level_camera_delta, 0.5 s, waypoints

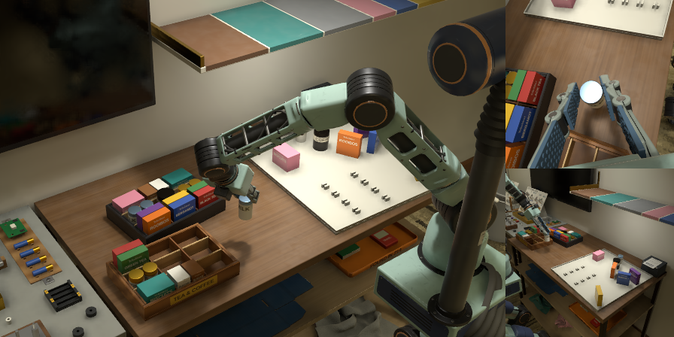R 7 999 1353, 26 76 59, 91 1 -41, 33. Base. Camera 1163, 1 56 83, 100 -3 0

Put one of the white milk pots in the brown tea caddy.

R384533417500498500496
